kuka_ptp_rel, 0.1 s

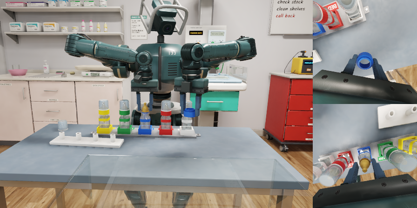R joints 106 27 -102 116 -79 79 -93, 362 -55 122, 0 0 -100, 0 -100 0, 39. L joints 104 28 -102 84 -77 87 25, 513 122 147, -1 1 -100, 50 86 0, 44. Torso joints 348. Base. Camera 1306 36 354, -97 -4 -22, -5 100 1

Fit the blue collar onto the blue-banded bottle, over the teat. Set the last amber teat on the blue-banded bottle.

R: PTP_REL {A1 0.95, A2 0.16, A3 1.09, A4 -0.22, A5 1.42, A6 1.11, A7 -0.32}
L: PTP_REL {A1 0.01, A2 0.02, A3 0.00, A4 0.05, A5 0.00, A6 -0.01, A7 0.03}
L: GRIP(34.0)
